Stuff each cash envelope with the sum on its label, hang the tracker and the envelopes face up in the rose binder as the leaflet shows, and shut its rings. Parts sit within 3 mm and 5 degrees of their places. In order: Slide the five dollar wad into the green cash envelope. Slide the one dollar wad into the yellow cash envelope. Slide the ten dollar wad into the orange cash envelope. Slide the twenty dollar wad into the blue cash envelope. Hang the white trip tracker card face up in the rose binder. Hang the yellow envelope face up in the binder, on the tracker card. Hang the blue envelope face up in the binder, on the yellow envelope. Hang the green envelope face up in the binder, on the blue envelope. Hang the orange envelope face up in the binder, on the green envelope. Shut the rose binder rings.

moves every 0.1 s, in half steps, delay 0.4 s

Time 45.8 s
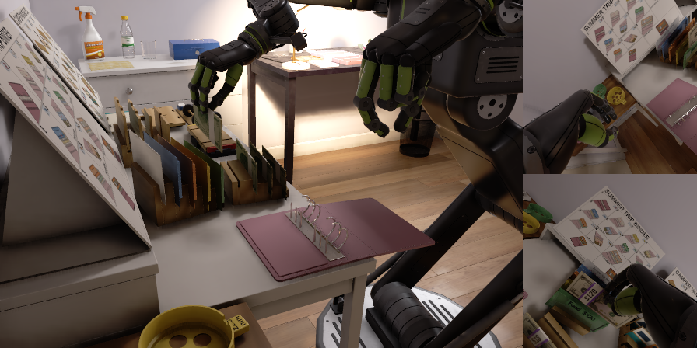C524 R475556456468594489424467444000t517546622i521559627m503557626r490540566l479539559e502504552 L537538373500600501597500524011t515466624i524440625m506439625r490460566l478461559e620531354

hold
R503500502497496505500
R505504503497492510500
R506508506495490513500
R508510507493488517500
R506508506493492512500e503510511
R503504504497496505500e501492498
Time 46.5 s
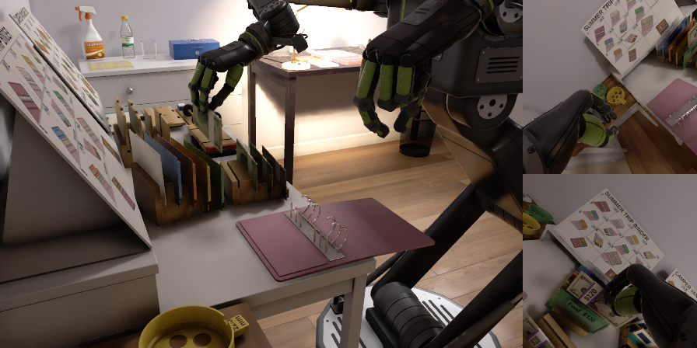C524 R476557456465593487427464442000t517546622i521559627m503557626r490540566l479539559e502505553 L537538373500600501597499524011t515466624i524440625m506439625r490460566l478461559e620531354

R502500501e499490497
Re499494497
hold
hold
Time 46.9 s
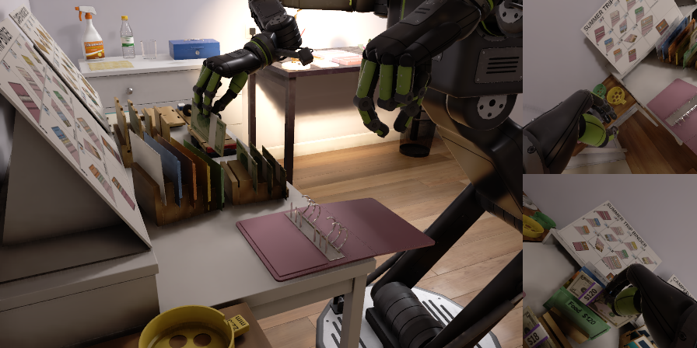C524 R476558457458589481434456440000t517546622i521559627m503557626r490540566l479539559e502507555 L537538373500600501597500524011t515466624i524440625m506439625r490460566l478461559e620531354

hold
hold
R502496501 B500498501
R504496500 B501497502
R504498500 B502496503
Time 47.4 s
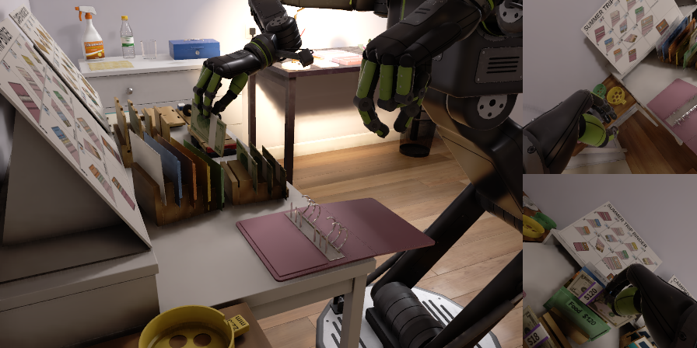C524 R476559457458589481434456439000t517547622i521559627m503557626r490540566l479539559e502506555 L537538373500600501597499524011t515466624i524440625m506439625r490460566l478461559e620531354

R504498500500502500500 B502494503
R506498497 B502493504
R508498498500502500500 B502492505
R509498496 B502492506
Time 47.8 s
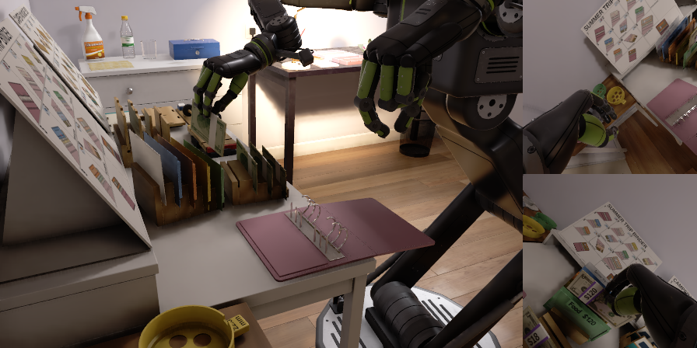C524 R477558457458589481434456439000t517547622i521559627m503557626r490540566l479539559e501506555 L537538373500600501597500525011t515466624i524440625m506439625r490460566l478461559e620531355

R510498494499502502500 B502491506
R511498492499504502500 B503489507
R510498494500504500500 B504488507
R509498496 B504488508
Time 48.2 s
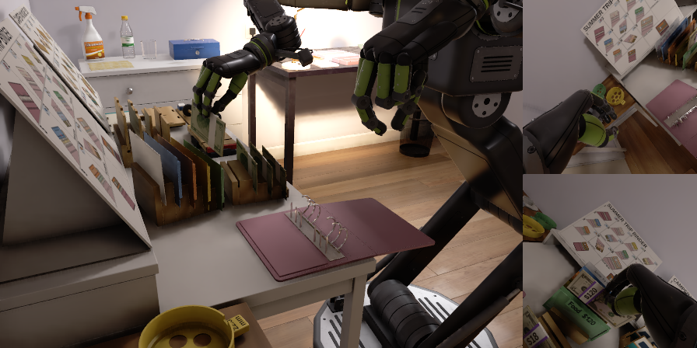C524 R476559457458589481434456439000t517547622i521559627m503557626r490540566l479539559e498506555 L537538375500600501597500526011t515466624i524440625m506439625r490460566l478461559e620531359

R510498494500504500500 B504487508
R514498492 B504486509
R516498493500504500500 B504486509
R514498492 B504485510
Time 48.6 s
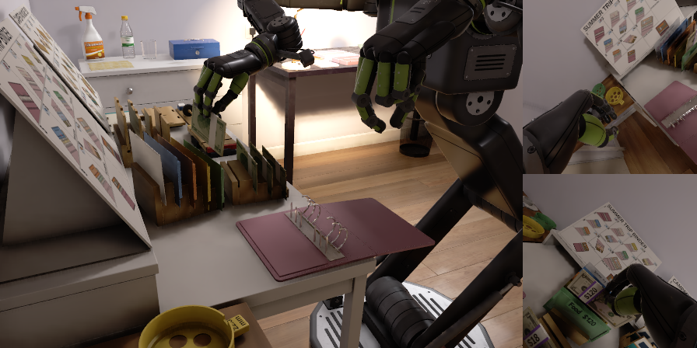C524 R476559457458589481434456439000t517547622i521560627m503557626r490540566l479539559e493507554 L537538378500600501596499528011t515466624i524440625m506439625r490460566l478461559e620530364

R514498492500504500500 B504484510
R514498492500504500500 B505484510
R514498492500504500500 B505484510
R513498489500504500500 B505484510
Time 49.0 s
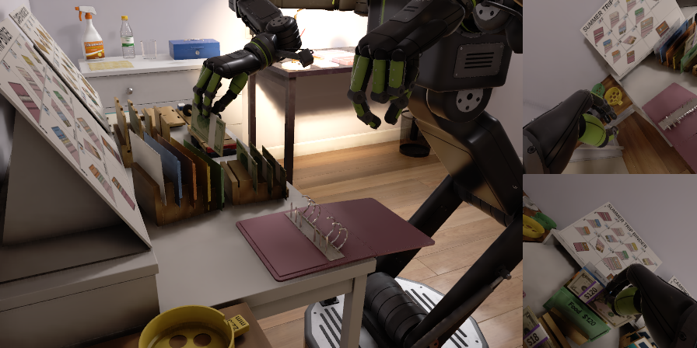C524 R477559457458589481434456439000t517547622i521560627m503557626r490540566l479539559e488508552 L537538382500600501595500531011t515466624i524440625m506439625r490460566l478461559e620531370

R513498489500504500500 B504484510
R514496492498504499500 B504484510
R514496492499504502500 B505484511
R514498492499504502500 B505485510
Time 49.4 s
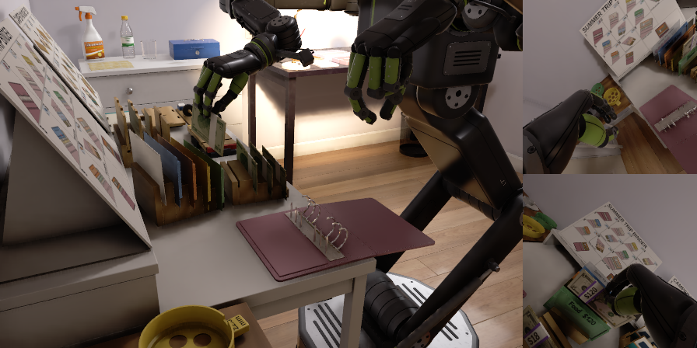C524 R476559457458589481434456439000t517547622i521560627m503557626r490540566l479539559e482508550 L536538386500600501594499534011t515466624i524440625m506439625r490460566l478461559e620531377

R512500491500504500500 B504485510
R514498492500504500500 B504485510
R515498494500504500500 B504485510
R513498493500504500500 B504486509
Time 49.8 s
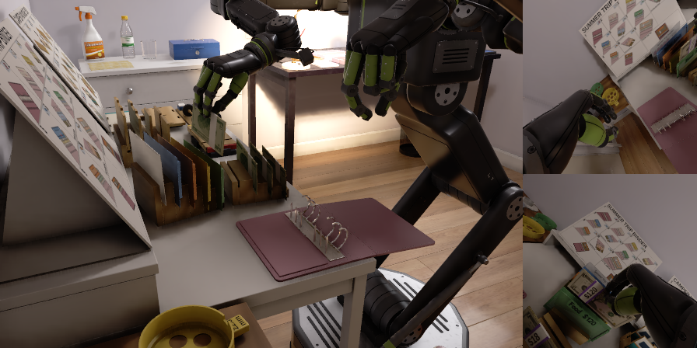C524 R477558456458589481434455439000t517547622i521560627m503557626r490540566l479539559e477509547 L536538390500600501593500537011t515466624i524440625m506439625r490460566l478461559e620531384

R511498492500504500500 B504487508
R511498492 B504488508
R510498494500502500500 B504488507
R510496494500504500500 B503489507
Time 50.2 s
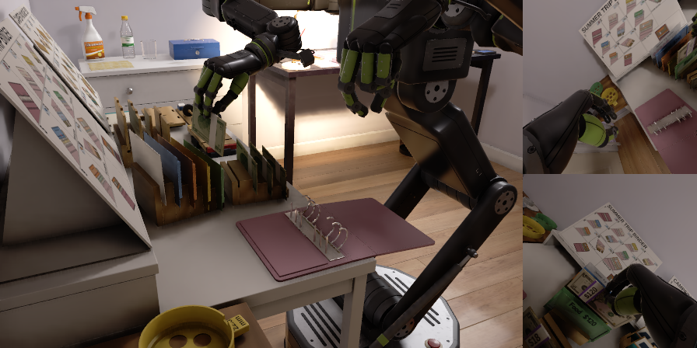C524 R477559456458589481434456439000t517547622i521560627m503557626r490540566l479539559e473510545 L535538394500600501592500539011t515466624i524440625m506439625r490460566l478461559e619531390

R509496496 B503490506
R509498496 B502491506
R506498497500502500500 B502492505
R505498498 B502493504
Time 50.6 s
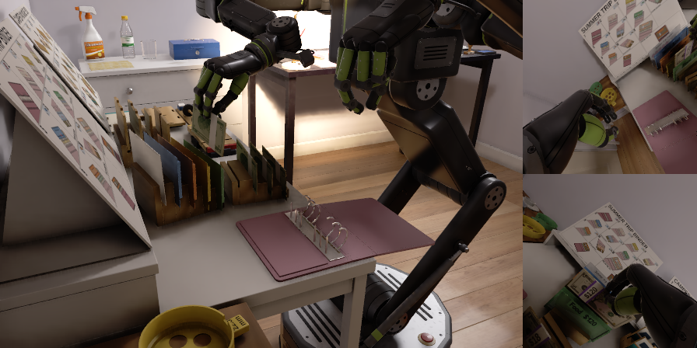C524 R476559456458589481434456439000t517547622i521560627m503557626r490540566l479539559e469510543 L534538397500600501591499542011t515466624i524440625m506439625r490460566l478461559e618531395

R505498498 B502494503
R503498499 B501496503
R503496499497502501500 B501497503
R504496500
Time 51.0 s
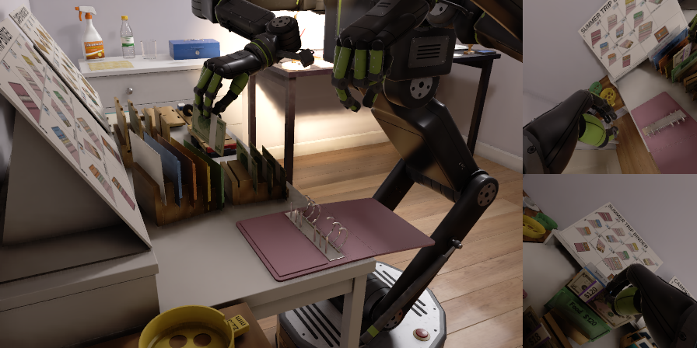C524 R477559456458589481434456439000t517547622i521560627m503557626r490540566l479539559e467510541 L534538400500600501590500543011t515466624i524440625m506439625r490460566l478461559e618531398

R503498502500500500500
hold
hold
hold
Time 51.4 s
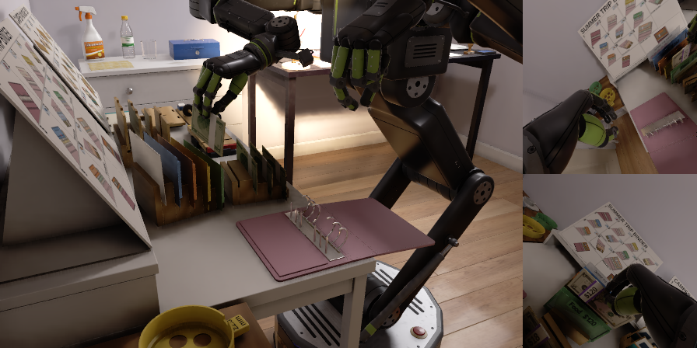C524 R477559456458589480434455439000t517547622i521560627m503557626r490540566l479539559e467511541 L534538401500600501590500544011t515466624i524440625m506439625r490460566l478461559e618531400

R499502506507494504500
R500506509513490505500
R499512506510492503500
R496516503
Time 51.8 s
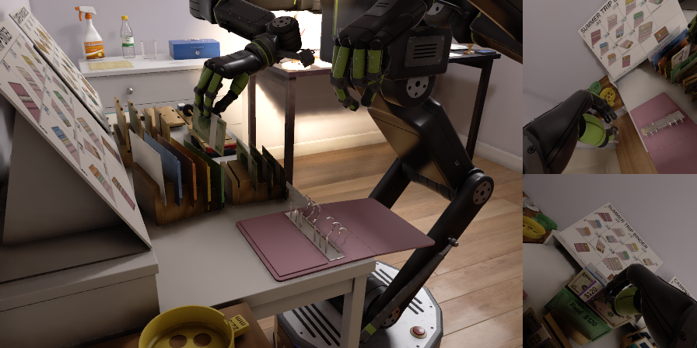C524 R477559456458589481434456439000t517547622i521560627m503557626r490540566l479539559e467511541 L534538401500600501590499544011t515466624i524440625m506439625r490460566l478461559e618530400

R492512498
R489504496
R490500497
R493502496
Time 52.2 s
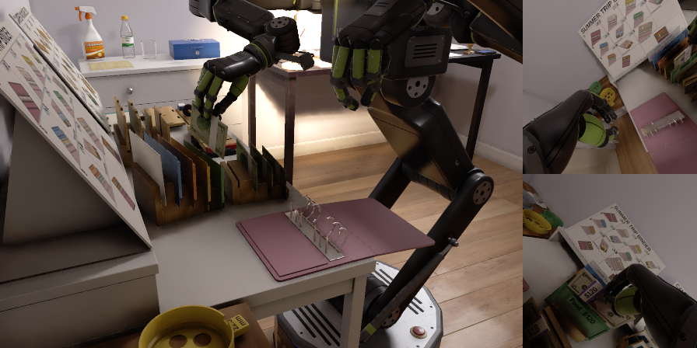C524 R476561457457589484439458433000t517547622i521560627m503557626r490540566l479539559e467510541 L534538401500600501590500544011t515466624i524440625m506439625r490460566l478461559e618530400

R497506498501500498500
R500510500
R500512500502500497500
R501516498502500497500
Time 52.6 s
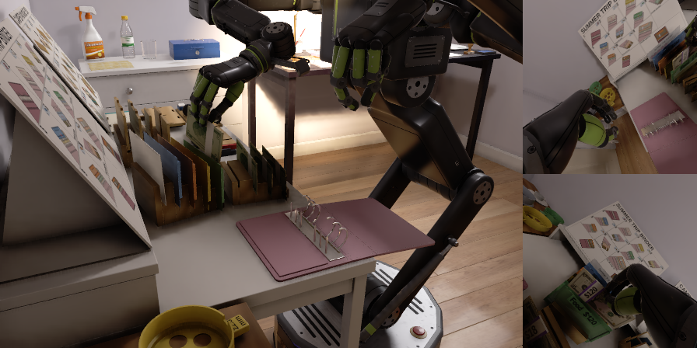C524 R474563456457589484438459433000t517547622i521560627m503558626r490540566l479539559e467510541 L534538401500600501590500544011t515466624i524440625m506439625r490460566l478461559e618530400

R501520503498500495500
R499524506496500491500
R495526509495500488500
R493526508495500488500
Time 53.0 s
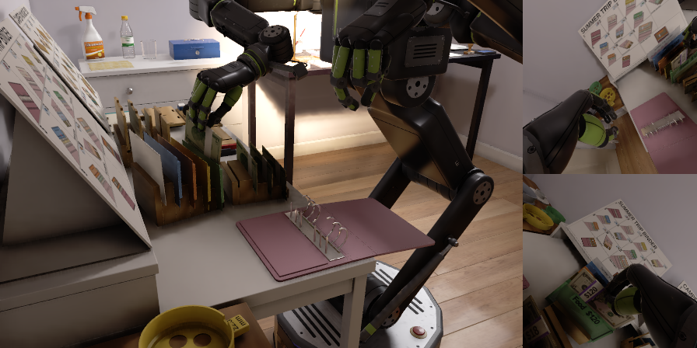C524 R474565455459590486438461432000t517547622i521560627m503558626r490540566l479539559e467512541 L534538401500600501590500544011t515466624i524440625m506439625r490460566l478461559e618530400

R494524506496500491500
R495520504497500494500
R498510503498500495500
hold
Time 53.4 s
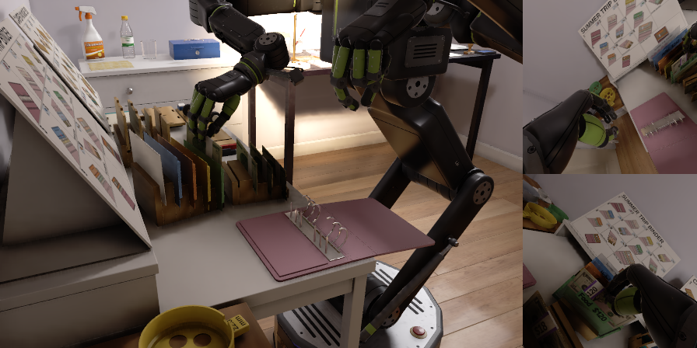C524 R473571456465592484435464433000t517547622i521560627m503558626r490540566l479539559e466516544 L534538401500600501590499544011t515466624i524440625m506439625r490460566l478461559e618530400

hold
hold
R501500503t499500500i500495499m501500500
Rt500499500i500499500m500499500
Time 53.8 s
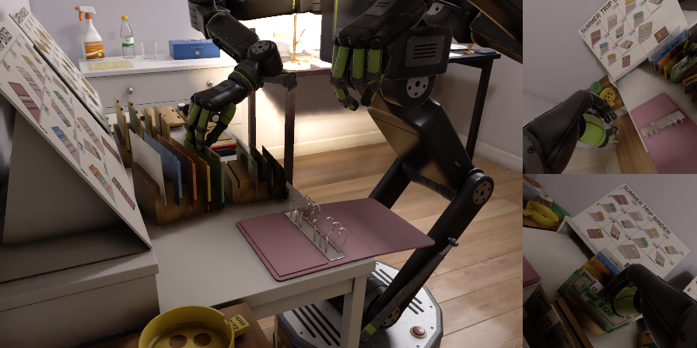C524 R472575456470594482433466434000t517547622i521560627m503558626r490540566l479539559e466518546 L534538401500600501590500544011t515466624i524440625m506439625r490460566l478461559e618531400

Rt500498500i500502500m500502500
R502494501t500497500i499504500m499504500
R503480502
R505462503498502499500m499502500
R517456507500510496500t499495501i502499499m501499499
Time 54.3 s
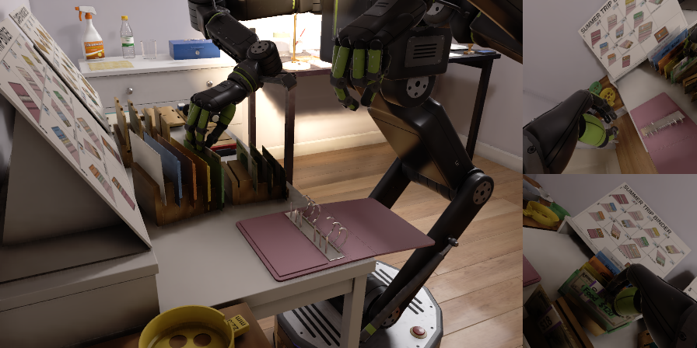C524 R472576456470594482433466434000t517545622i521560627m503558626r490540566l479539559e466518546 L534538401500600501590499544011t515466624i524440625m506439625r490460566l478461559e618531400

R532458509500518491500t499493502i503498499m502499500
R544474511501526489500t499493502i503497499m502499500
R550490514501530489500t499494501m502500500
R552500513501530487500e519506453
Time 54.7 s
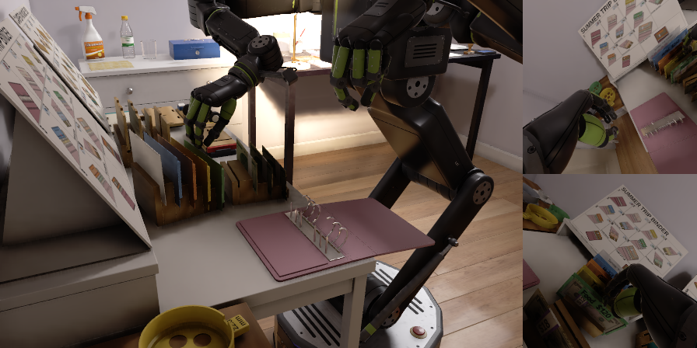C524 R473570456470594482432466435005t517543622i520564627m503562626r490540566l479539559e465514545 L534538401500600501590499544011t515466624i524440625m506439625r490460566l478461559e618531400

R550504512501530487500e524500449
R544512511500528488500e525498452
R538520510500524491500m501500500e521508462
R526524507501516494500
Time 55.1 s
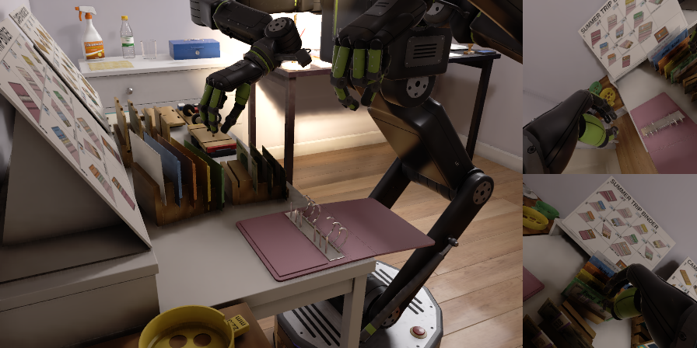C524 R483566458476596488418473450011t516535624i523561626m505561626r490540566l479539559e469515536 L534538400500600501590499544011t515466624i524440625m506439625r490460566l478461559e618531400

R517522507500510496500
R509512505
hold
R501498503
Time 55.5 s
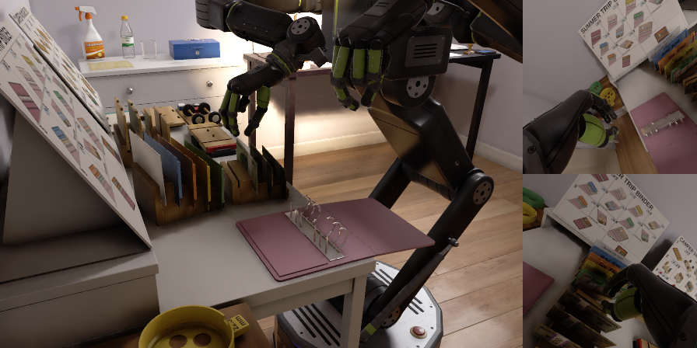C524 R492570460481598492408480467012t515534624i523561626m506561626r490540566l479539559e473517528 L534538401500600501590499544011t515466624i524440625m506439625r490460566l478461559e618530400

hold
hold
hold
hold
R496510503502500497500
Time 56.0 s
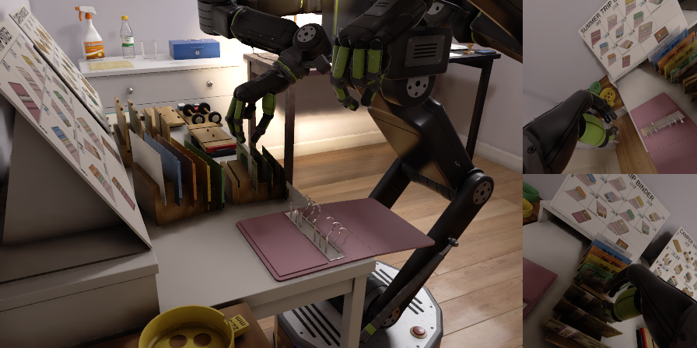C524 R494572461483598493407481469012t515534624i523561626m507561626r490540566l479539559e474518528 L534538401500600501590500544011t515466624i524440625m506439625r490460566l478461559e618530400

R494524503503502495500e501500498
R496530503
R501528503
R501524503
R501516503e503524502
hold
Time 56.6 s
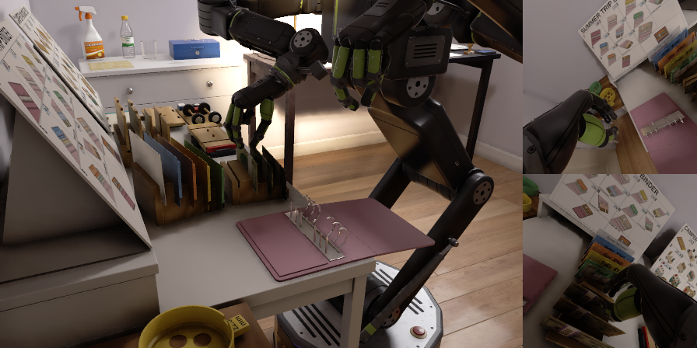C524 R493577461485599495406484470012t515534624i523561626m507561626r490540566l479539559e474519528 L534538401500600501590499544011t515466624i524440625m506439625r490460566l478461559e618530400

R501500503
hold
hold
Rt501509499i498497500m499496500
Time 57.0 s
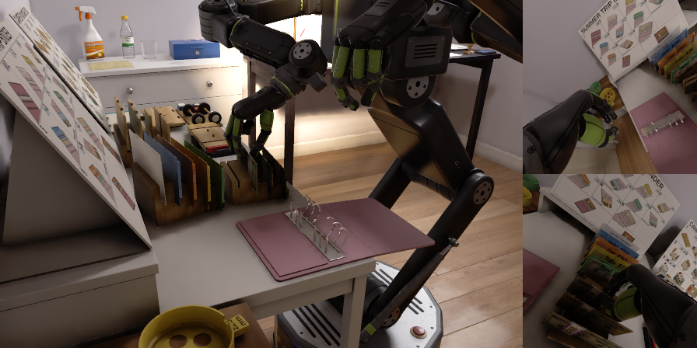C524 R493581461485599495406484470012t515534624i523561626m507561626r490540566l479539559e474522528 L534538401500600501590500544011t515466624i524440625m506439625r490460566l478461559e618530400

hold
Rt501509499i498496500m499497500
Rt501507498i499494498m499499499
Rt501507498i500494498
Rt501511496i500493497m499499499
Rt501513496
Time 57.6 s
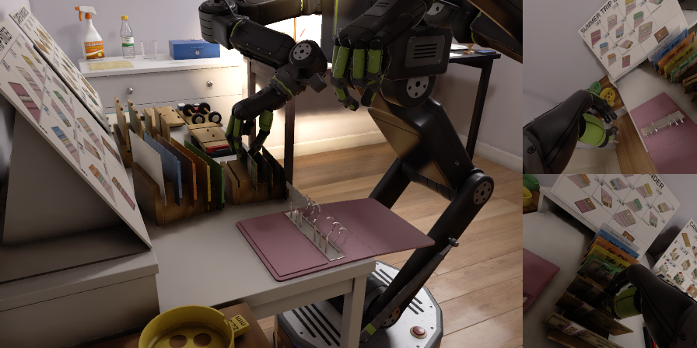C524 R493581461485599494406484470001t516542623i521558626m506557626r490540566l479539559e474522528 L534538401500600501590499544011t515466624i524440625m506439625r490460566l478461559e618530400

Rt501514495m499498500
Rt501515494i499494498m499497500
Rt501516492i499494498m499496499
Rt501514493i498495499m500495499
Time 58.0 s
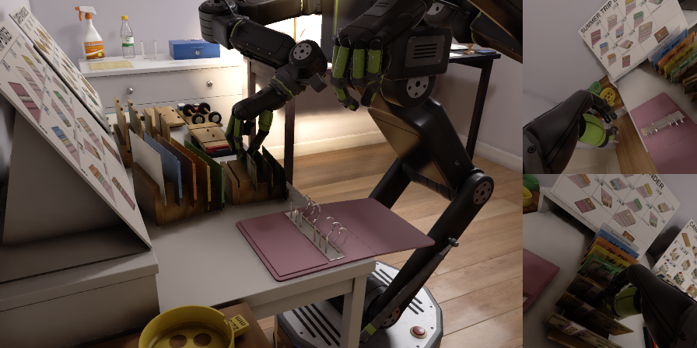C524 R493581461485599495406484470000t517544623i522557625m504558625r490540566l479539559e474522528 L534538401500600501590500544011t515466624i524440625m506439625r490460566l478461559e618530400

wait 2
R499476502
R499450502e497456494
R497424501500498500500e493428496
R496408500502496501500e497406496 Le497504501
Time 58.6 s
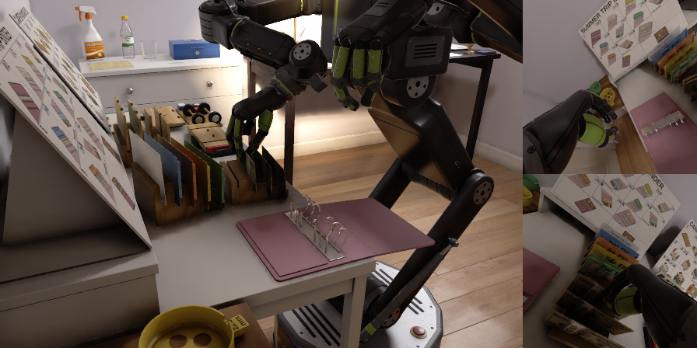C524 R493581461485599494406484470000t516546622i520558626m503558627r490540566l479539559e474522528 L534538401500600501590499544011t515466624i524440625m506439625r490460566l478461559e618530400

R484404496503492504500e497412505
R469414490501488507500e495430518
R445442483500480512500e489456528
R430470477502474517500
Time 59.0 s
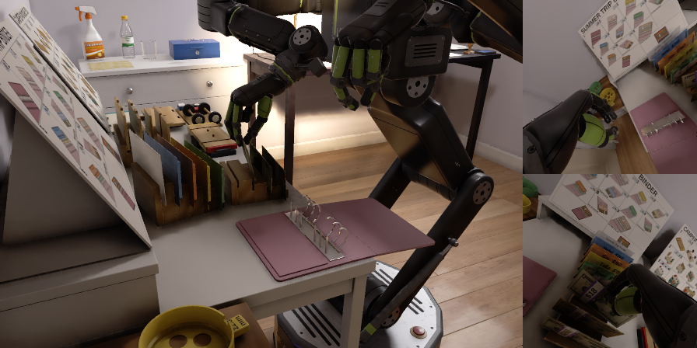C524 R492569461485599495406484469000t516547622i520559627m503558627r490540566l479539559e473508528 L534538401500600501590499544011t515466624i524440625m506439625r490460566l478461559e618531400

R428488478502474517500
R437498481502476517500
R455502486502482513500
R473502492501488507500
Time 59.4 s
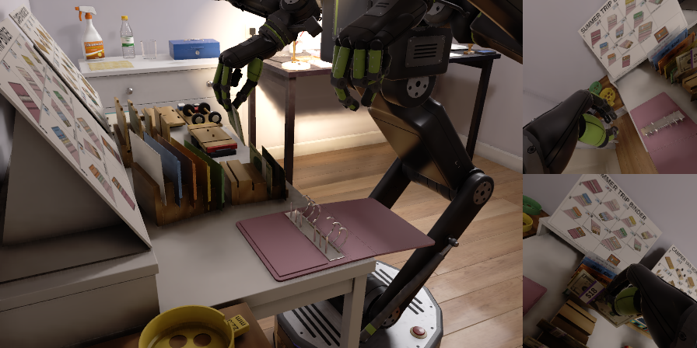C524 R483554457478597494412478458000t516547622i520559627m503558627r490540566l479539559e471497534 L534538401500600501590499544011t515466624i524440625m506439625r490460566l478461559e618531400

R488500498
R496498503499498502500
hold
hold
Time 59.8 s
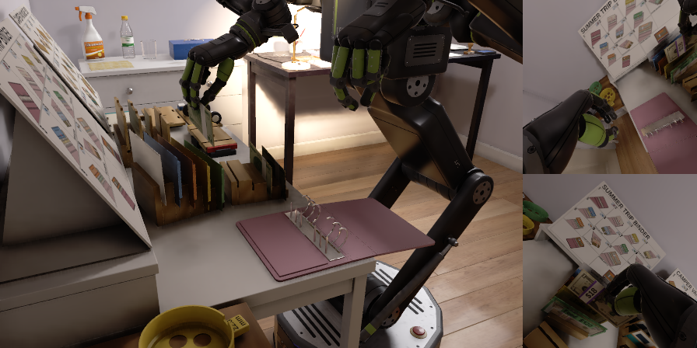C524 R471554453470595492423470444000t516547622i520559627m503558627r490540566l479539559e469496538 L533538401500600501590500544011t515466624i524440625m506439625r490460566l478461559e618531400

hold
hold
hold
R503502504497498505500
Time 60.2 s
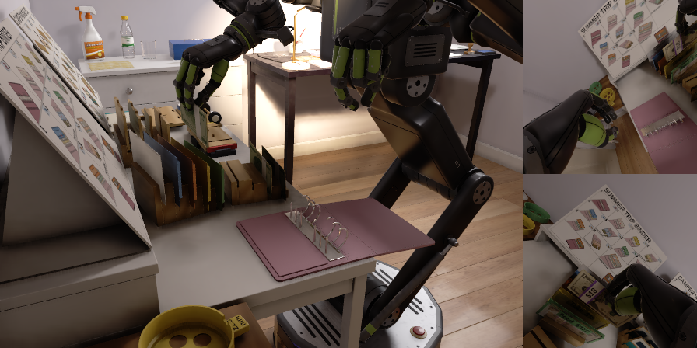C524 R470554452469595491424469443000t516547622i520559627m503558627r490540566l479539559e469496538 L534538401500600501590499544011t515466624i524440625m506439625r490460566l478461559e618531400

R504504505494494510500
R508508507494490515500
R508512507492488518500
R508516507494490515500
R504516505497494510500
R501516503497496505500
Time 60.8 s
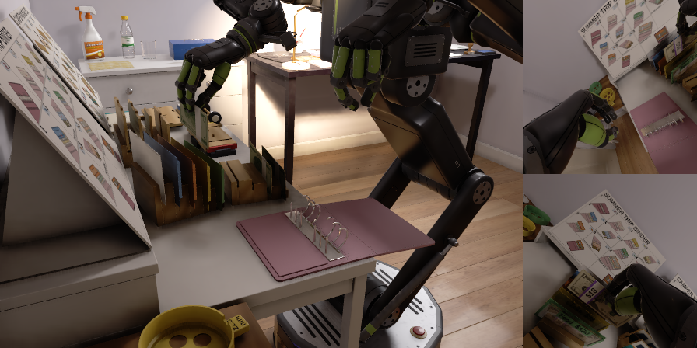C524 R470555453463592486429462441000t516547622i520559627m503558627r490540566l479539559e468497538 L534538401500600501590499544011t515466624i524440625m506439625r490460566l478461559e618531400

R497516501
R492510498
R491504495
R490502497
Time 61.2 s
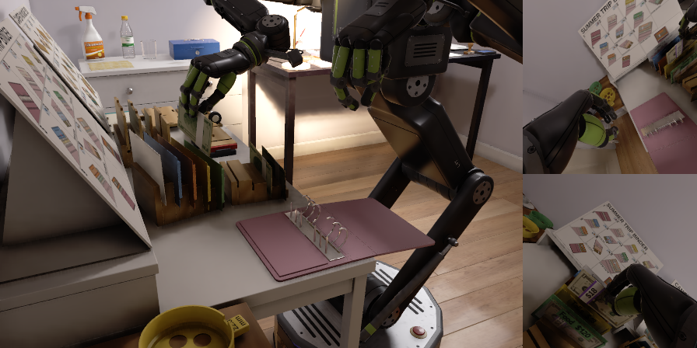C524 R471559453456588481436455438000t516547622i520559627m503558627r490540566l479539559e468499538 L534538401500600501590500544011t515466624i524440625m506439625r490460566l478461559e618531400

R492502498
R496504500
R498510499501500498500
R501514498502500497500
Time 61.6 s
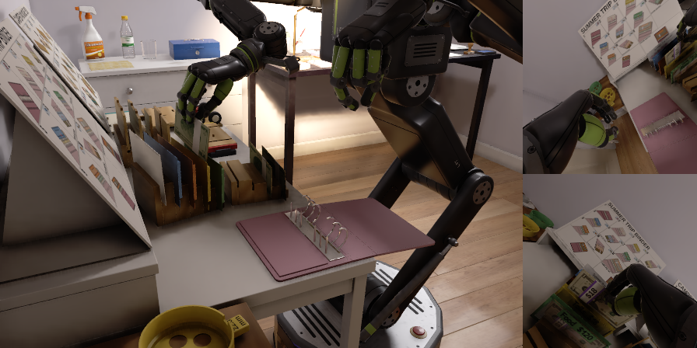C524 R469561452456588481436455438000t516547622i520559627m503558627r490540566l479539559e468500538 L534538401500600501590499544011t515466624i524440625m506439625r490460566l478461559e618531400

R503516499503500495500
R501520503501500494500
R497522505497500494500
R493524508494500490500
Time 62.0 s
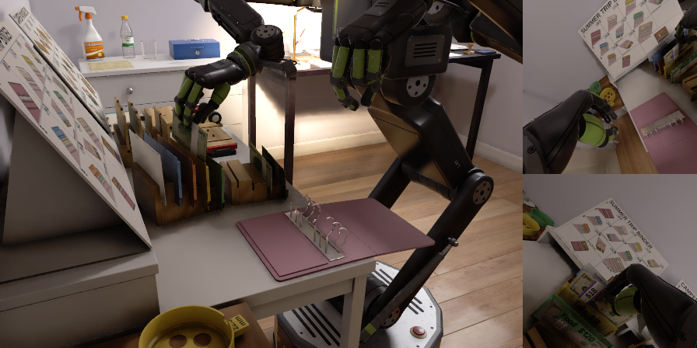C524 R468563451457589482435456438000t516547622i520559627m503558627r490540566l479539559e468502537 L534538401500600501590500544011t515466624i524440625m506439625r490460566l478461559e618531400

R493526508493500487500
R495524504495500488500
R496520503496500491500
hold
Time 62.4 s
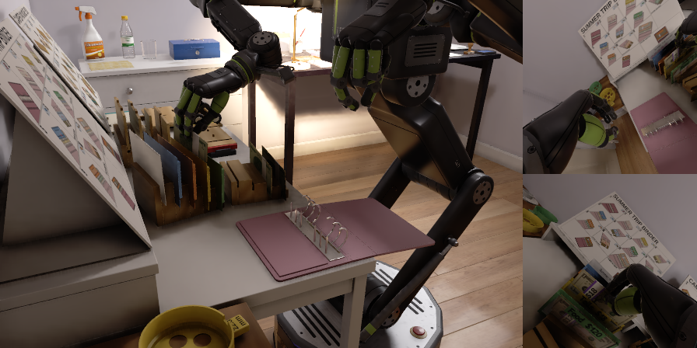C524 R468569451463591481432459438000t516547622i520559627m503558627r490540566l479539559e467505539 L534538401500600501590499544011t515466624i524440625m506439625r490460566l478461559e618531400

R500502504
hold
hold
Rt499500500i500495499m501500499
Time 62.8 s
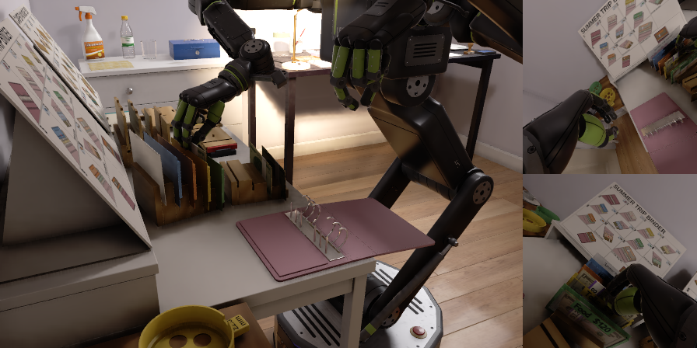C524 R467573451469593478430462440000t516547622i520559627m503558627r490540566l479539559e467508541 L534538401500600501590500544011t515466624i524440625m506439625r490460566l478461559e618531400

R501500503t499500500i500498500m500500499
Rt500499500i500501500m500501500
R502494501t500498500i499504500m499503501
R503478502t500497499i499505499m499504500
R509462505500502500500
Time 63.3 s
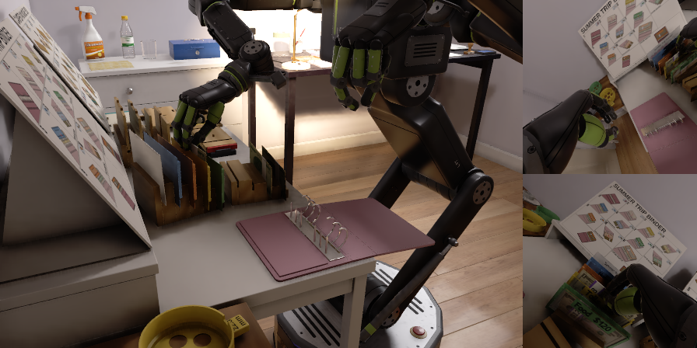C524 R467573452469593478430462440000t516546622i520559627m504558626r490540566l479539559e466509541 L534538401500600501590499544011t515466624i524440625m506439625r490460566l478461559e618531400

R530458512503510495500t500495501i502500500m501501500
R557462520503518490500t500493502i503498500m502499500
R577474527503524486500t499493502m502499499
R586492530504528484500t499495502i503498499m502499499
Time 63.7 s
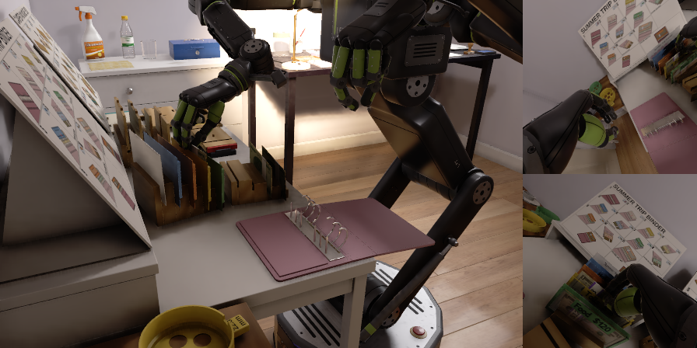C524 R467571452469593478430462440004t516543622i519563626m503561626r490540566l479539559e466506541 L534538401500600501590499544011t515466624i524440625m506439625r490460566l478461559e618531400

R590508532506530485500t500497501i502498499
R585518532506528485500t500498501e527536447
R572532527505524487500t500499500m501500500e525566459
R555544521505520491500t500499500e525592471
